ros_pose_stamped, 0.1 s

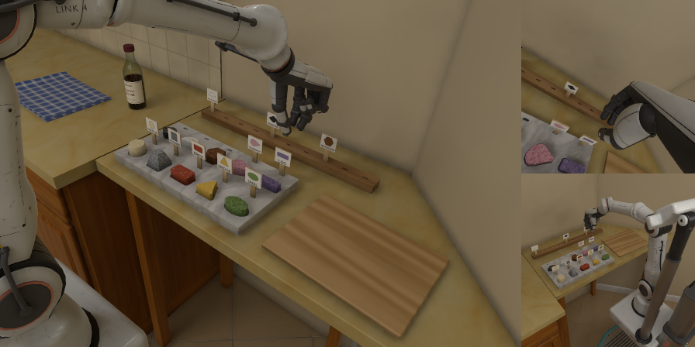R 681 -64 165, 8 0 -100, 99 -11 8, 16, tips 21 48 177, 34 86 178, 9 85 178, -14 57 94, -31 55 84. Base. Camera -27 -471 604, 67 46 -58, 59 -80 4
pose: {position: {x: 0.6809, y: -0.0643, z: 0.1650}, orientation: {x: 0.744, y: 0.667, z: 0.031, w: 0.029}}
gripper: {position: 0.0161}
thumb: {thumb_x: 0.0214, thumb_y: 0.0477, thumb_z: 0.1769}
index: {index_x: 0.0338, index_y: 0.0856, index_z: 0.1776}
middle: {middle_x: 0.0089, middle_y: 0.0846, middle_z: 0.1775}
ring: {ring_x: -0.0138, ring_y: 0.0573, ring_z: 0.0938}
little: {little_x: -0.0307, little_y: 0.0554, little_z: 0.0842}
base: {forward: 0.0000, left: 0.0000, turn_left: 0.000}

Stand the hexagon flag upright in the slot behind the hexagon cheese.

pose: {position: {x: 0.7317, y: -0.0848, z: 0.1671}, orientation: {x: 0.735, y: 0.677, z: 0.024, w: 0.021}}
gripper: {position: 0.0167}
thumb: {thumb_x: 0.0216, thumb_y: 0.0478, thumb_z: 0.1770}
index: {index_x: 0.0339, index_y: 0.0856, index_z: 0.1776}
ring: {ring_x: -0.0138, ring_y: 0.0574, ring_z: 0.0938}
little: {little_x: -0.0304, little_y: 0.0553, little_z: 0.0842}
base: {forward: -0.0001, left: -0.0001, turn_left: 0.000}
